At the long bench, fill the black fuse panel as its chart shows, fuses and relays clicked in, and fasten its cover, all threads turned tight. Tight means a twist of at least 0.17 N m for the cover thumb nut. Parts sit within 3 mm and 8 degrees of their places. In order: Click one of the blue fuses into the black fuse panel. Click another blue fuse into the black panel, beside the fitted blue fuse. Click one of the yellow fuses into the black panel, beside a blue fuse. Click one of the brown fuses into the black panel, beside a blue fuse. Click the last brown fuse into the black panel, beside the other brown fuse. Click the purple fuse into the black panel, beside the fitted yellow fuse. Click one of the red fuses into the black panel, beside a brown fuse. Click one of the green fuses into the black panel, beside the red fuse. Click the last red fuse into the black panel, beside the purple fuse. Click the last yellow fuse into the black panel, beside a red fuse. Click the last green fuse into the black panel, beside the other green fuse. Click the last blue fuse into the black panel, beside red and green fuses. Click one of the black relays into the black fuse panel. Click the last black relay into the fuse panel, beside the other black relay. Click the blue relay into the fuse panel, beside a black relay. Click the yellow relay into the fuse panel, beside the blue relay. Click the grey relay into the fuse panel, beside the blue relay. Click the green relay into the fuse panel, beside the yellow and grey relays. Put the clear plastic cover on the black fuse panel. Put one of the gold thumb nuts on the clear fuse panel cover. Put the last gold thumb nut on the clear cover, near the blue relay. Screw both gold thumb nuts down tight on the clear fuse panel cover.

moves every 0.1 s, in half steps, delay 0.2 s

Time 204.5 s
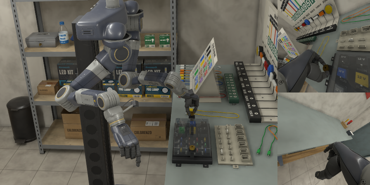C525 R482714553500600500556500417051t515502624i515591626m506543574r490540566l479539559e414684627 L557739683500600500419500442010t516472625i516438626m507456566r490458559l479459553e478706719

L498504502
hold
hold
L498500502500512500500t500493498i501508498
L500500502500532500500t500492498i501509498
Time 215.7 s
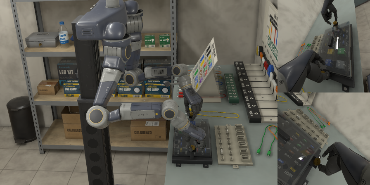C525 R552740602499600500600501498016t514525624i515568626m506543574r490540566l478539560e448696604 L556741676499600500447500585016t517476625i515434625m506457574r490460566l478461559e484712742

R500498546t507502500 L533500533500482498500t490497499
R502498546t510505500 L533502539500480498500t489496499
R477498531t509508499 L508500550500480498500t488491498i500499500
R450500508t503504500 L472500547500482500500t492491498
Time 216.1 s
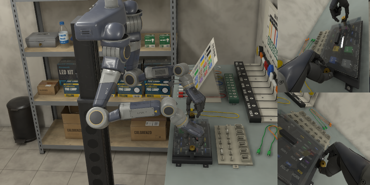C525 R551740609500600500600500498021t512520625i515569626m506543574r490540566l478539560e448698607 L561740681499600501436499577024t523483625i515433625m506457574r490460566l478461559e484712740

R455498486t499501500 L457498519500484498500t498498500
R475498473t497499500e481482485 L460496489500484498500t501501501
R493500466 L469498475500482500500
R499502460 L475500469500482500500
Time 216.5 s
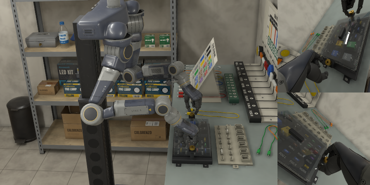C525 R544740610500600500600500498015t517526624i515569626m506543574r490540566l478539560e441696609 L557740687500600500426500567014t512473624i515432625m506457574r490460566l478461559e481712751

R496502452i499497499 L473500463500484502500i501506500
R497502458i499493498 L477500461500484502500i502510499
R521500475i499492498 L507500462500482500500i502511499
R550496496i500498499 L541498469500482500500i501504499
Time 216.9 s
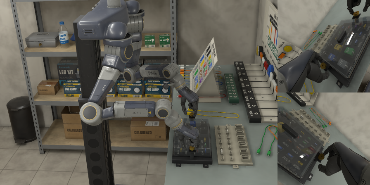C525 R545740604500600500600500499018t515525624i515574626m506543574r490540566l478539560e440694606 L554741683500600500418500557019t514475625i514424626m506457574r490460566l478461559e481712753

R545498518i500500501 L546500494500482500500i500499500e504498444
R519500531i500501501 L533500523500482500500
R501498536 L515500535500482500500
R495496542 L514498544500480498500
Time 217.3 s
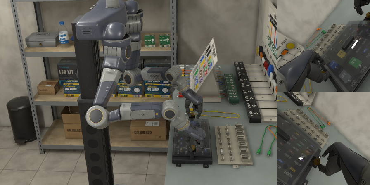C525 R552740602499600501600501498016t514525624i515568625m506543574r490540566l478539560e448695603 L559741676500600500410500544015t516475625i516433625m506457574r490460566l478461559e483712742

R498496546t507502501 L514500548502482498500t492498499
R498496546t510506501 L512502550502486500500
R475498533t510509500 L486502547500492500500t488492498
R450500510t504505499e442478504 L455500530t493491498
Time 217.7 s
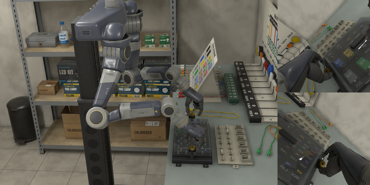C525 R551740609500600500600500498022t511519625i515568626m506543574r490540566l478539560e448697606 L561740683500600500405500532023t522483626i516432625m506457574r490460566l478461559e483712744

R457500485t499501500e454474492 L454498500t499498500
R477500471t497499500 L471498475t502501500
R493500464 L485498464t503502501
R499500460 L489500462
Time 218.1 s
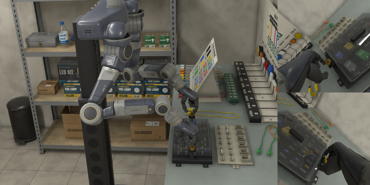C525 R545740611500600500600500498014t518527624i515568626m506543574r490540566l478539560e441695607 L555741688500600499404500529014t512473624i516432625m506457574r490460566l478461559e482712754

R496502454 L485500458
R497502458i499492499 L487500460i501508499
R521500475i500492498 L513498468i501509499
R550498494i500497499 L543498478i500503500
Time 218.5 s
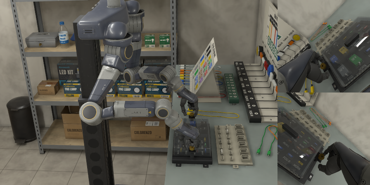C525 R545740603500600500600500499017t515526625i515572626m506543574r490540566l478539560e440692604 L553741680500600500404500529018t515475625i515428626m506457574r490460566l478461559e482712749

R544498504i500501500 L542500492i500499500
L520500501i500499500
Li500499500
hold
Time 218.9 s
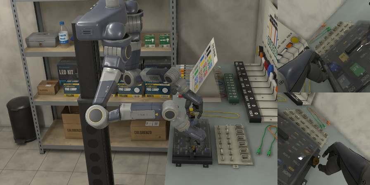C525 R552740601499600501600501498015t515526625i515568625m506543574r490540566l478539560e448694601 L560741675499600500405499530016t515475625i515432625m506457574r490460566l478461559e483711739

hold
hold
R500500500
R500500500
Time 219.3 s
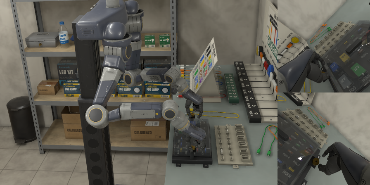C525 R551740601500600500600500498015t515526625i515568625m506543574r490540566l478539560e448694601 L559740676500600500404500530016t515475625i515432625m506457574r490460566l478461559e483711739

hold
hold
hold
R499498516 L501500516
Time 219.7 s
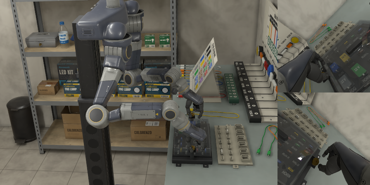C525 R552740601500600500600500498015t515526625i515568625m506543574r490540566l478539560e448694601 L560741675500600500404500530016t515475625i515432625m506457574r490460566l478461559e483711739

R499498530 L507500530
R499498538 L509500536
R499498542 L511500540
R500498546t507501500 L512500544t492498499
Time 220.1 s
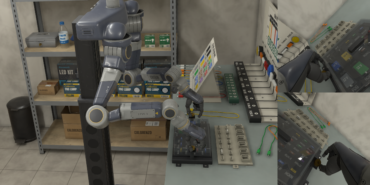C525 R551740603500600500600500498016t511525624i515568625m506543574r490540566l478539560e448695602 L560740678500600499405500530016t520476625i515432625m506457574r490460566l478461559e483712741

R498498546t510504500 L510500548t489495499
R475498533t511508499 L486500545t488490498
R450500510t504505499e444478504 L455502526t494492499
R455500486t499501500 L454500498t500499500
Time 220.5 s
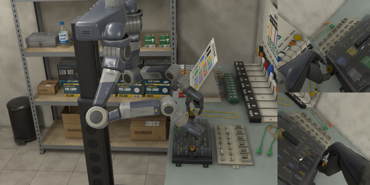C525 R550740610500600500600500498019t514522625i515568625m506543574r490540566l478539560e448697605 L561740685500600500404500529021t517480625i515432625m506457574r490460566l478461559e482712745

R477498471t497499500 L471498475t503501501
R495500466 L485498464
R501500460 L489500462t502501500
R496502452 L485500458
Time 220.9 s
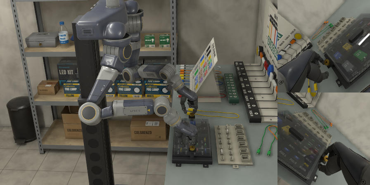C525 R544740610500600501600500499015t516526624i516569626m506543574r490540566l478539560e440693605 L554741687500600500404500529015t513474624i515431625m506457574r490460566l478461559e482712753

R497502456i499492499 L487500458i502508499
R521500473i500491498 L515498467i501510499
R550496496i500497499 L545498480i500503499
R545498518i500501500 L546500506i499500500
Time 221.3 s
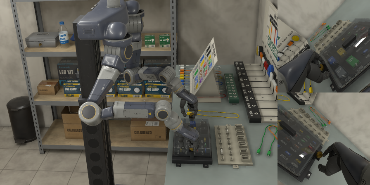C525 R544740602499600500600501498017t515525624i515570626m506543574r490540566l478539560e440691602 L553741679500600500404500529016t515474624i515430626m506457574r490460566l478461559e483712748

R519500531i500502501 L527500527
R501498538 L511498538
R495496540 L505498540i500499500
R498496544t507502501 L508500544t491499500
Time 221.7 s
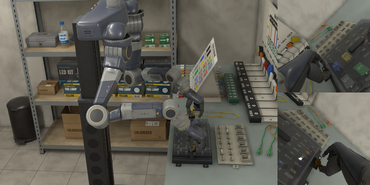C525 R552741603499600500600501498017t511524624i515568625m506543574r490540566l478539560e448694601 L561741678499600499405499530016t521476625i515432625m506457574r490460566l478461559e484712741

R498496546t510505501e498506510 L510502550
R475498533t510509500e470494509 L486502547t488493499
R450500512t504506499e442480506 L457500528t492491498
R456500488t499501500 L454498498t499498499
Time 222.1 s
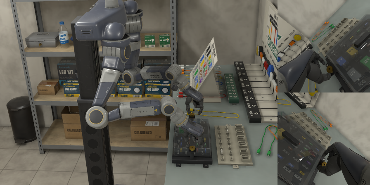C525 R550740611500600500600500499018t516523625i515569626m506543574r490540566l478539560e448696604 L561740686500600500404500529019t516478625i515432625m506457574r490460566l478461559e483712745

R477498471t497499500 L471498475t502500500
R493500462t497498500 L485498464
R499502460 L489500462
R498502452 L485500460i501505499
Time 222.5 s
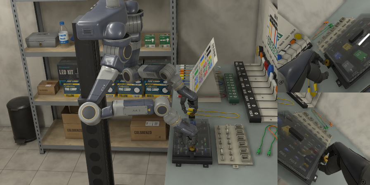C525 R544740610500600501600500499015t516526625i516569626m506543574r490540566l478539560e440692604 L554741686500600500404500529016t514474624i514429625m506457574r490460566l478461559e482712753

R499502456i499492499 L487500460i502508499
R521500475i500491498 L515498467i502510499
R548496496i500497499 L545498480i500504500
R543498518i499500500 L544500506i499500500
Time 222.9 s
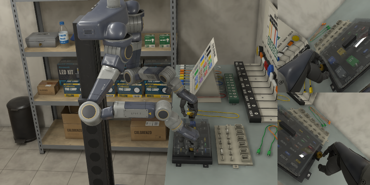C525 R545740601500600500600500498016t515525624i515569626m506543574r490540566l478539560e440690601 L553741678500600500405500530016t515474624i515431625m506457574r490460566l478461559e483712748

R519500531i500502501 L525500527
R501498536 L511498536i500498500
R497496540 L507498540
R498496544t507502500 L510500546t491499500
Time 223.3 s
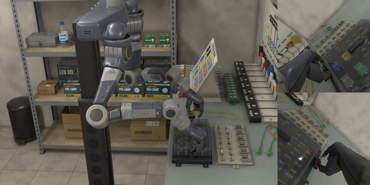C525 R552740603499600500600501498017t511524624i515568626m506543574r490540566l478539560e448693600 L561741678499600499405499530016t521476625i515433625m506457574r490460566l478461559e484712741

R498496546t510505500 L510502550
R475498535t510508500e470494511 L486502547t488493499
R450500512e444478506 L455500528t492491498
R455500486t499501500e454476498 L454498498t499498499
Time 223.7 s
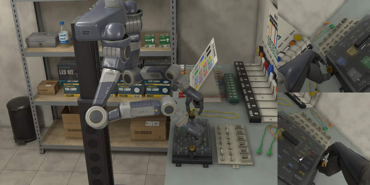C525 R550740611500600500600500499018t516523625i515569626m506543574r490540566l478539560e448695603 L561740686500600500404500529019t516478625i515432625m506457574r490460566l478461559e483712746

R477498471t497499500e482484489 L471498475t502500500
R493500464e497488484 L485498464
R499502460i499499499 L489500462
R498502452i499497499 L485500460i501505500
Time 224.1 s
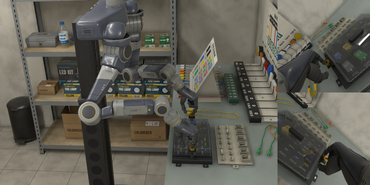C525 R544740610500600501600500499016t516526625i517570626m506543574r490540566l478539560e440691603 L554741686500600500404500529016t514474624i514429625m506457574r490460566l478461559e482712753

R497502456i499492498 L487500460i502508499
R521500475i499491499 L515498467i501510499
R550496496i499498500 L545498480i500504499e504496440
R543498518 L544500506i499500500
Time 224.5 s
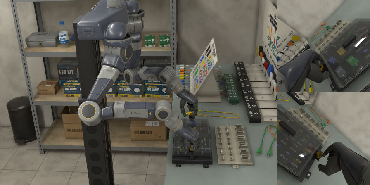C525 R544740602499600500600501498016t515525625i516570625m506543574r490540566l478539560e440689599 L553741679500600500404500529016t515474624i515430626m506457574r490460566l478461559e483712748

R519500533i500501500 L525502525i500498500
R501498538i500501500 L513500538
R495496540 L507498542t497499500
R498496544t507502500 L510500546t491499500
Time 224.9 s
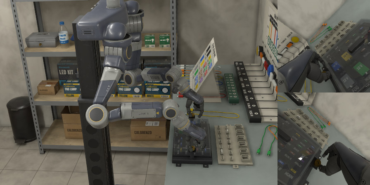C525 R552741603499600500600501498016t513524624i515568625m506543574r490540566l478539560e448692598 L561741677499600500405499530016t518475625i515433625m506457574r490460566l478461559e483712741

R498496546t509505500 L510500548t489498500
R475498533t510508499 L486500547t486492499
R450500512t504506499e444478506 L455502528t491490498
R457500485t499501500 L454500498t499498499
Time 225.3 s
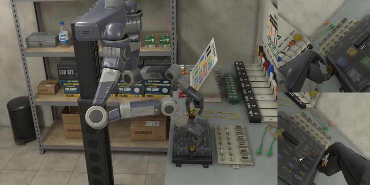C525 R550740611500600500600500499017t515524625i515568625m506543574r490540566l478539560e448694601 L561740686500600500404500529019t516478625i515432625m506457574r490460566l478461559e483712745

R477498469 L471498475t502500500
R493500462 L485498464t504502500
R499502462t499499500 L489498464
R497502466i499496499 L489500472t501501500i501505500
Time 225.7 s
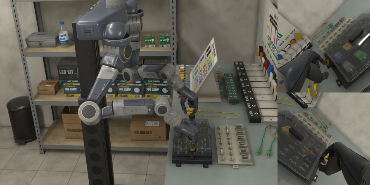C525 R544740610500600501600500499015t516526624i516569626m506543574r490540566l478539560e440690601 L554741687500600500404500529015t513474624i515431625m506457574r490460566l478461559e482712753

Ri499492499 Li502508500
Ri500491499 L490498496i501509499
Ri500490499 Li501510499
Ri501489498 Li501510498
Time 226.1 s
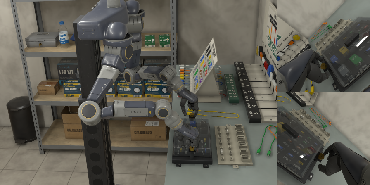C525 R544740604500600501600500499018t515525624i514574626m506543574r490540566l478539560e440689600 L554741681500600500404500529019t515475624i515426626m506457574r490460566l478461559e482712750

R496498504i502488498 L496500504i501511498
R496498492i502488498 L492500492i501512498
R499498480i502488498 L491500480i501512498
R525498483i501490498 L519498477i501510498
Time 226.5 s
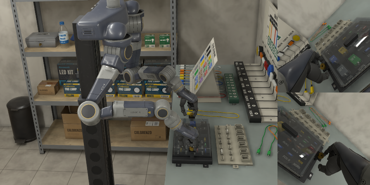C525 R544740604500600500600500498018t515525624i514572626m506543574r490540566l478539560e439689600 L553741681500600500405500530018t515475624i515428626m506457574r490460566l478461559e482712749

R552498496i500499500 L547498482i499500500
R545500516i499506501 L546500502i499494501
R519500529 L525500523i499493501
R501498536i500505501 L509500536
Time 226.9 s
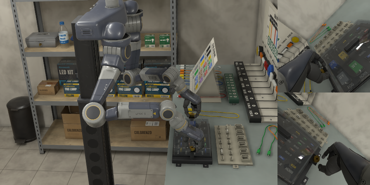C525 R549740601500600501600500498012t515525624i516561624m506543574r490540566l478539560e446689597 L557740676500600500405500530012t515475624i516439624m506457574r490460566l478461559e483712741

R495496542 L507500542
R498496548t507502500 L512500546t492497500
R498496548t510504500 L510500550
R475498537t512508500e470494509 L486502547t488491499
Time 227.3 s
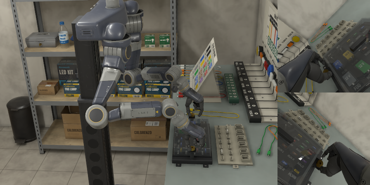C525 R551740606500600500600500498020t507520624i516567625m506543574r490540566l478539560e448692599 L561740680499600499405500530020t525479625i515432625m506457574r490460566l478461559e483712743

R450500512 L457502530t492490498
R455500486t500501500 L454498498t499498499
R477498469t497499500i499501500 L471496475t502501500
R493498464 L485498464
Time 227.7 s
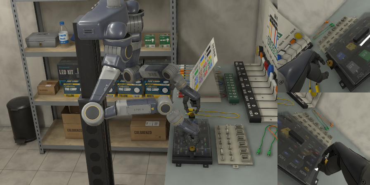C525 R545740612500600500600500498014t518527624i516568625m506543574r490540566l478539560e442691601 L556741689500600500404500529014t512473624i515432625m506457574r490460566l478461559e482712752

R499500460 L489500462
R498500450i498500500 L485500458
R500500442 L487498454i502508499
R522502445 L515500461i502511499
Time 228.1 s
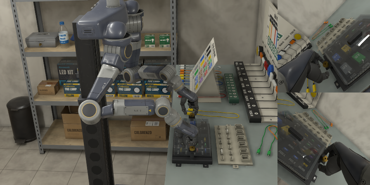C525 R544740609500600502600500500015t515526624i518568626m506543574r490540566l478539560e440688599 L554741684500600500404500528018t515474624i514425626m506457574r490460566l478461559e482712750

R547502484i498495499 L541498473
R541500517i499499499 L542500504i500501500
R517498535 L525500531i499498500
R502494542 L512500542
